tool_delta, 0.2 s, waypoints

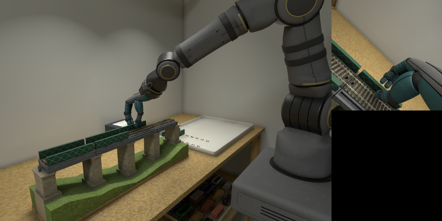R -105 183 619, -12 99 -1, -77 -9 63, 14, tips 12 26 104, 18 53 106, 4 53 105. Base. Camera 1181, 0 23 97, 100 1 0

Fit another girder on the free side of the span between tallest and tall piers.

R500506477500500500501t500500500i500501500m500500500 B500500500
